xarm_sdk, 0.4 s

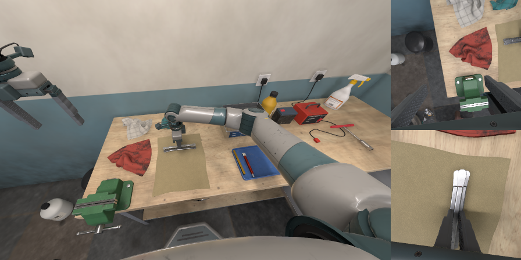R 595 23 932, 0 0 -100, 100 0 0, 12. L 514 415 1260, 0 0 -100, 0 -100 0, 128. Base. Head -8 48. Camera 135 -8 1580, 66 -9 -75, -14 -99 0
right.set_servo_cartesian([595.5, 22.9, 932.3, 179.7, 0.3, 90.2])
right.set_gripper_position(81)
left.set_servo_cartesian([513.7, 414.9, 1260.0, 179.9, 0.1, 0.0])
left.set_gripper_position(850)
base.move(0.0, 0.0, 0.0)
head.move(-8.0, 48.1)

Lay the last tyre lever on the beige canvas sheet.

right.set_servo_cartesian([596.2, 21.3, 932.6, 179.6, 0.2, 90.1])
right.set_gripper_position(2)
base.move(-0.1, 0.0, 0.0)
